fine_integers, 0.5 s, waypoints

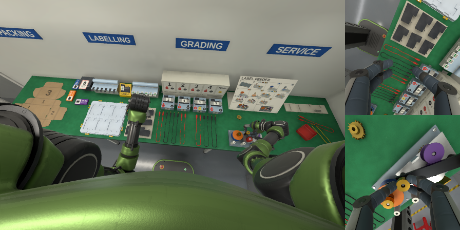R 432 -536 90, -1 0 -100, -62 -79 0, 18, tips 0 -18 144, 12 16 146, -12 17 146. L 423 199 310, 0 0 -100, 93 37 0, 38, tips 0 28 145, 12 -27 147, -12 -27 147. Base. Camera 95 4 1010, 42 4 -91, 10 -100 0
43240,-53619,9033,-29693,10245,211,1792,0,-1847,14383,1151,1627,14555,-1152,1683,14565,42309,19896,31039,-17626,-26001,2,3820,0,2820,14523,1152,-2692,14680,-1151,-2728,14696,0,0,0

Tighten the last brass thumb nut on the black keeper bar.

43152,-53695,9110,-18554,25377,30,338,0,-295,13720,1151,509,14186,-1152,398,14070,42301,19896,31041,-17632,-26010,-1,3833,0,2830,14521,1151,-2667,14673,-1151,-2739,14690,-2,3,-1
